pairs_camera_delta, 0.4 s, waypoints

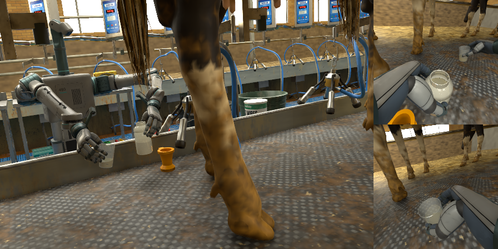R -296 102 1186, 81 59 3, -6 13 -99, 47, tips 15 14 122, 21 76 123, 4 76 123, -13 73 120, -27 71 108. L -196 31 1448, -46 87 -17, -53 -12 84, 66, tips 15 -7 122, 21 -90 123, 3 -87 123, -12 -84 120, -28 -100 99. Camera 664, -9 -97 -21

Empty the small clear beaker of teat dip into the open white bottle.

R: position x=+28 y=-5 z=+89 rotation rx=-4.0 ry=-16.2 rz=+0.5 grip=-15 thumb thumb_x=+0 thumb_y=+15 thumb_z=-3 index index_x=+0 index_y=-9 index_z=-1 middle middle_x=+0 middle_y=-6 middle_z=-1 ring ring_x=+0 ring_y=-3 ring_z=-1 little little_x=+0 little_y=+0 little_z=+0 | L: position x=-47 y=+44 z=+54 rotation rx=+0.9 ry=+7.8 rz=+1.8 grip=-15 thumb thumb_x=+3 thumb_y=-15 thumb_z=-1 index index_x=+0 index_y=+6 index_z=+1 middle middle_x=+0 middle_y=+5 middle_z=+0 ring ring_x=+0 ring_y=+0 ring_z=+0 little little_x=+0 little_y=+0 little_z=+0
